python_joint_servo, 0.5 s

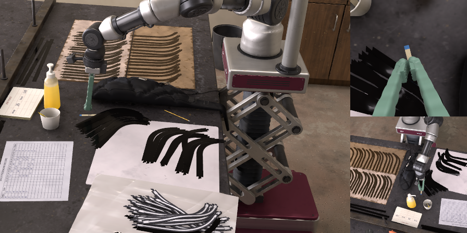R joints -50 71 -51 78 61 52 160, 639 244 43, 11 1 -99, 11 -99 1, 0. Torso joints 193. Camera 400 1936 1037, -3 -86 -52, -100 -1 7
arm.servo_j([-0.867, 1.233, -0.886, 1.368, 1.067, 0.906, 2.786])
arm.gripper.move(0.000)
torso.move(0.193)

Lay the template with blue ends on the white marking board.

arm.servo_j([-0.865, 1.236, -0.884, 1.370, 1.066, 0.906, 2.785])
arm.gripper.move(0.008)
